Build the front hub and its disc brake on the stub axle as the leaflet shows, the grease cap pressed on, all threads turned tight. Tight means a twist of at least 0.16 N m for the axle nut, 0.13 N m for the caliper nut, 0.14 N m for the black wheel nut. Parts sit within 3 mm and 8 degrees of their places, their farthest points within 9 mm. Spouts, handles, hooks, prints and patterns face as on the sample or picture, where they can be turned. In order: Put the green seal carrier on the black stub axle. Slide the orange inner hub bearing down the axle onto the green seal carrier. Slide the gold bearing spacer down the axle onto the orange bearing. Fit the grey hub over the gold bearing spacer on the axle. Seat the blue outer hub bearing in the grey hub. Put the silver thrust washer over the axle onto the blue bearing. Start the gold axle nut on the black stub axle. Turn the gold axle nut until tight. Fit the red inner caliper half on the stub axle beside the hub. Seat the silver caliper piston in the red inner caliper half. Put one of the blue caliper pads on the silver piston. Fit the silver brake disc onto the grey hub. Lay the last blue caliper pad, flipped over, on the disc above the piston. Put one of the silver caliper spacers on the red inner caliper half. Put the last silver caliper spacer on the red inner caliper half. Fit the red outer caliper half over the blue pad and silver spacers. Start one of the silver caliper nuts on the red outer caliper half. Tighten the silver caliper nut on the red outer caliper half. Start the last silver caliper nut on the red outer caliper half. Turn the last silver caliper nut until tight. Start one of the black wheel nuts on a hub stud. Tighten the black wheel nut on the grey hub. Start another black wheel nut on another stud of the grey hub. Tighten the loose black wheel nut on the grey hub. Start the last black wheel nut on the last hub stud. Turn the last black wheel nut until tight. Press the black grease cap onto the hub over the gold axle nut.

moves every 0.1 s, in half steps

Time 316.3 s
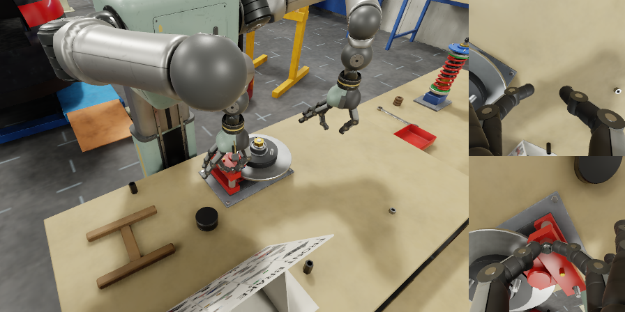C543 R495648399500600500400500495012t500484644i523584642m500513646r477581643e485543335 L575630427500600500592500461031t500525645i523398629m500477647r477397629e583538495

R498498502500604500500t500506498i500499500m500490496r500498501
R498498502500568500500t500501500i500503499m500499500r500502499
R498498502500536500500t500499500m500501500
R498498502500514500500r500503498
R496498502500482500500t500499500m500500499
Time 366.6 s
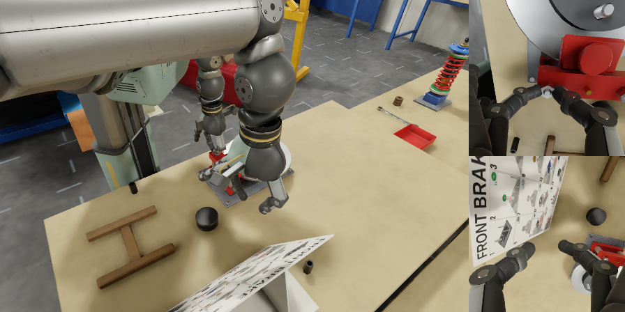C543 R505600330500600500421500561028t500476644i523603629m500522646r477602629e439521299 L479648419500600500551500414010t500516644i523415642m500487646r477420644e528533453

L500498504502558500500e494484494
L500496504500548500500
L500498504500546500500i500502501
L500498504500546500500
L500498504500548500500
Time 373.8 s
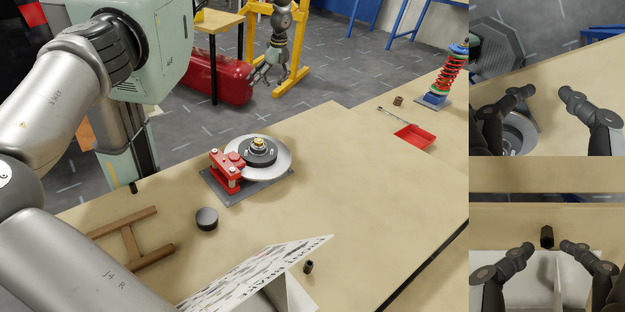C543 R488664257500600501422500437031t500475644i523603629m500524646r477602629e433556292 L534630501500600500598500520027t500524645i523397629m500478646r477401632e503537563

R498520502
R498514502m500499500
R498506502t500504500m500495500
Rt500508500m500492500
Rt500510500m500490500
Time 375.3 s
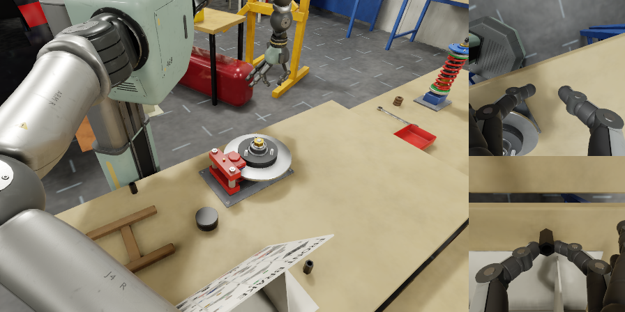C543 R489663257500600500423500437013t500483644i523587640m500514646r477588640e433556292 L534630501500600500598500520027t500524645i523397629m500478646r477401632e503537563

R528458519500488500500i500493504r500496502
R553464533500480500500
R575474546500470500500r500496502
R593478556500462500500i500497501r500496502
R599478560500460500500
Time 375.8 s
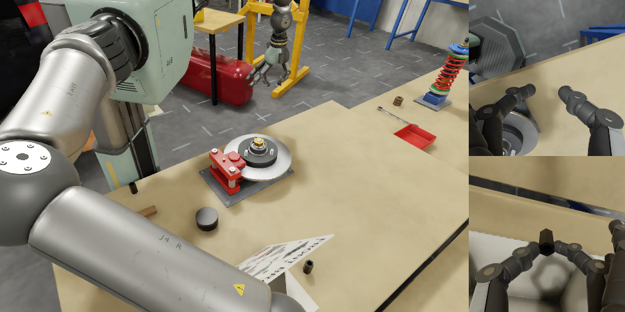C543 R508656268500600500442500419013t500483644i523580644m500514646r477582643e443553293 L534630501500600500598500520027t500524645i523397629m500478646r477401632e503537563

R600476564500460500500i500498501r500496502
R598476566500460500500
R596478570500460500500 L496498502
R596480574500458498500
R596480574500458498500
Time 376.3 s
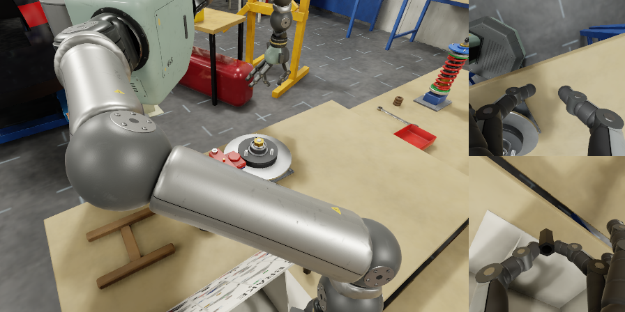C543 R535650287500600500477500403013t500483644i523579645m500514646r477579645e466549301 L534630501500600500598500520027t500524645i523397629m500478646r477401632e503537563

R586482568502464500500
R553488545500478500500
hold
R496496500500498498500
hold
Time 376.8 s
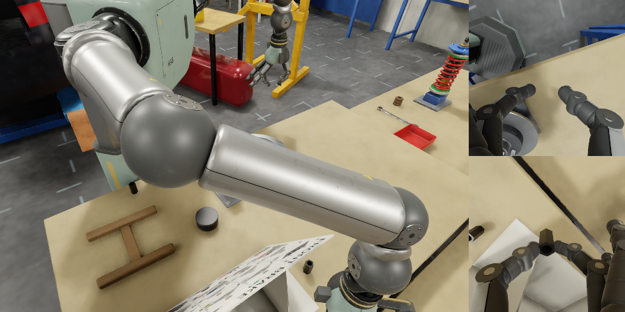C543 R545648294500600500491500400013t500483644i523578645m500514646r477579645e477548307 L534630502500600500598500520027t500524645i523397629m500478646r477401632e503537563

hold
hold
hold
R498500500
R498500498
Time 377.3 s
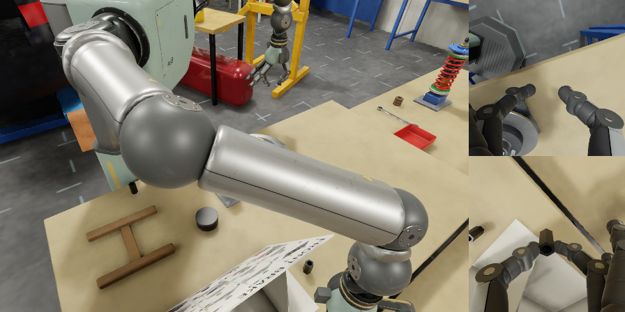C543 R545649294500600500491500400013t500483644i523578645m500514646r477579645e477548307 L534630502500600500598500520027t500524645i523397629m500478646r477401632e503537563

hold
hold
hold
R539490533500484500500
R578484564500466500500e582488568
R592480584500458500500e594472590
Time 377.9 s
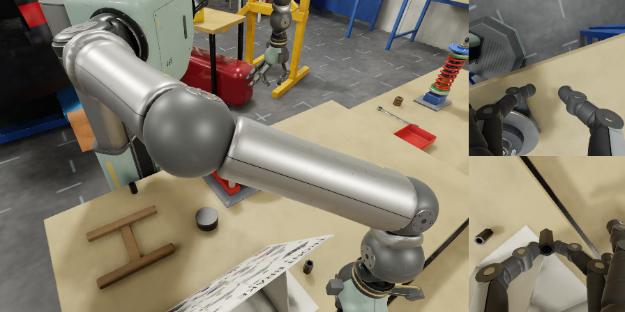C543 R553648300500600500503500400013t500483644i523578645m500514646r477579645e485547313 L534630501500600500598500520027t500524645i523397629m500478646r477401632e503537563

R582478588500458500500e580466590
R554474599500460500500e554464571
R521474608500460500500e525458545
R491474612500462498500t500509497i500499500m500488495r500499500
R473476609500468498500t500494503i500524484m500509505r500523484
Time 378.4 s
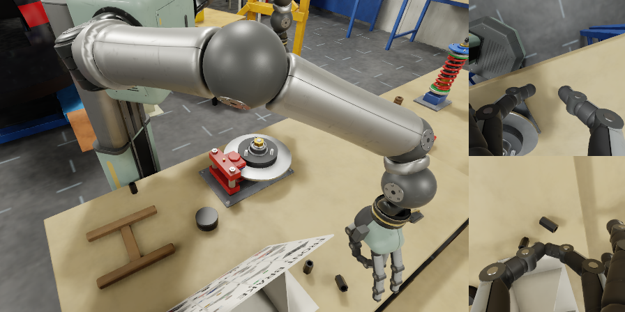C543 R565641328500600500540500408000t500490642i523578645m500503642r477579645e496535328 L534630502500600500598500520027t500524645i523397629m500478646r477401632e502537563

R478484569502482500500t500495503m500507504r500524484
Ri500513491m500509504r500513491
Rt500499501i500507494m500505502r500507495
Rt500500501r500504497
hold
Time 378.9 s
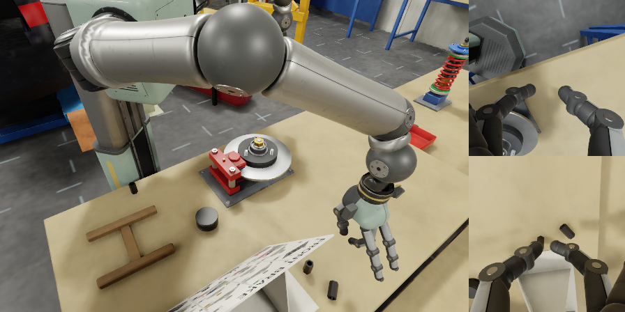C543 R563640337500600500547500412008t500486645i523601631m500512646r477602630e495532329 L535630502500600500598500520027t500524645i523397629m500478646r477401632e503537563

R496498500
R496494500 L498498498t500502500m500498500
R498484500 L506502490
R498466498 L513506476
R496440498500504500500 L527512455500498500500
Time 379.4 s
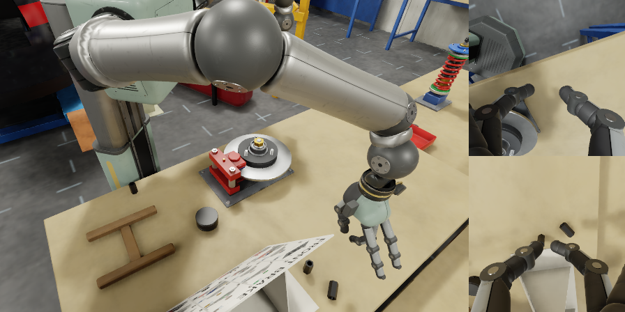C543 R563636337500600500547500412008t500486645i523602629m500512647r477602630e494530328 L536631499500600500598500520031t500525645i523397629m500477646r477401632e505536561

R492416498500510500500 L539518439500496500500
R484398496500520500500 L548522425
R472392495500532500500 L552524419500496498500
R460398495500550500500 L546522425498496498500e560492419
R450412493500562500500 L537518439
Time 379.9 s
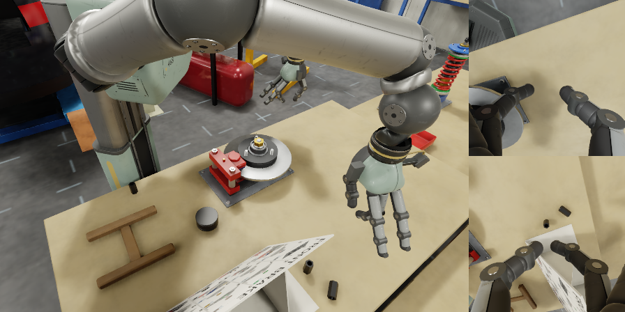C543 R558610336500600500523500403008t500486645i523602629m500512647r477602630e485517325 L549637480500600500597500524031t500525645i523397629m500476646r477401632e523532541

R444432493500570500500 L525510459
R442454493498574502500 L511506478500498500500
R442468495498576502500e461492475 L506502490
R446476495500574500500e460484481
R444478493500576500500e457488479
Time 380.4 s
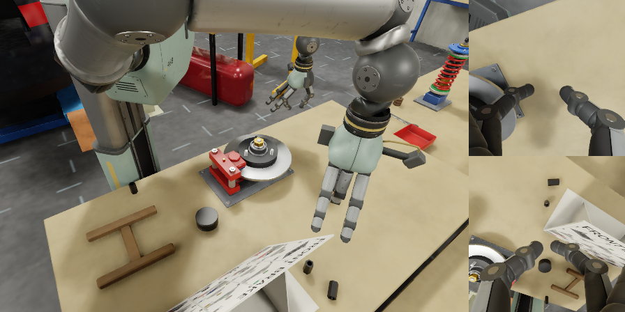C543 R543598334501600500456500410008t500486645i523602629m500512647r477602630e471512316 L553639474500600500597500525031t500525645i523397629m500476646r477401632e528533534

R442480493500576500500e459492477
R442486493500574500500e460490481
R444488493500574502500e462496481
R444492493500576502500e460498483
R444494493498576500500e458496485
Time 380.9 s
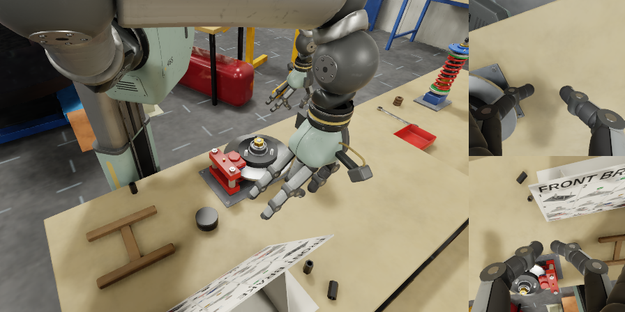C543 R528594332500600500408500461008t500486645i523602629m500512647r477602630e457511310 L553639474500600500597500525031t500525645i523397629m500476646r477401632e528533534

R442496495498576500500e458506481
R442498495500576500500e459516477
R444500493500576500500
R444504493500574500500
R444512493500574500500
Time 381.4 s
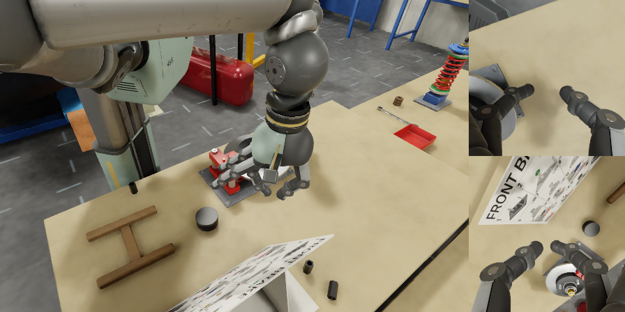C543 R513595330501600500405501530008t500486645i523602629m500512647r477602630e444515303 L553639474500600500597500525031t500525645i523397629m500476646r477401632e528533534

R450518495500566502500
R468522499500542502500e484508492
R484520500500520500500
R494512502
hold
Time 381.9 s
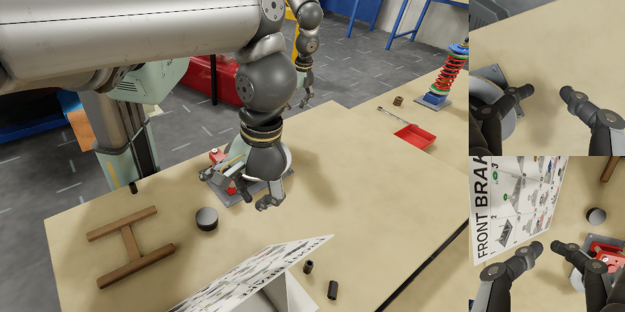C543 R505600330501600500421500561008t500486645i523602629m500512647r477602630e439520300 L553639474500600500597500525031t500525645i523397629m500476646r477401632e528533534

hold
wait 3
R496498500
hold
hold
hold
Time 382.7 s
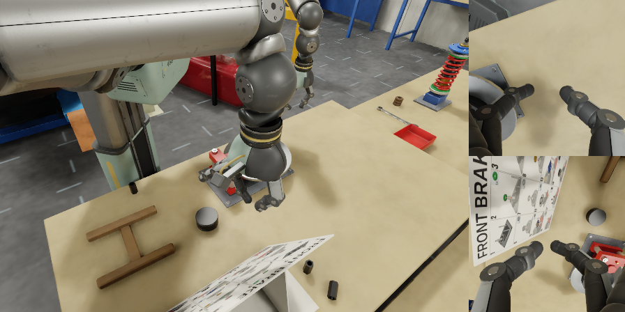C543 R505600329500600500420500561008t500486645i523602629m500512647r477602630e438520299 L553639474500600500597500525031t500525645i523397629m500476646r477401632e528533534

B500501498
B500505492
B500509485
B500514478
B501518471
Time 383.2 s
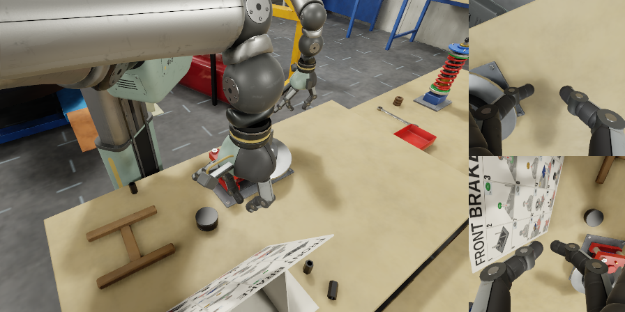C543 R500600329500600501424500565008t500486645i523602629m500512647r477602630e433520302 L556639471500600500598500519031t500525645i523397629m500476646r477401632e532533533

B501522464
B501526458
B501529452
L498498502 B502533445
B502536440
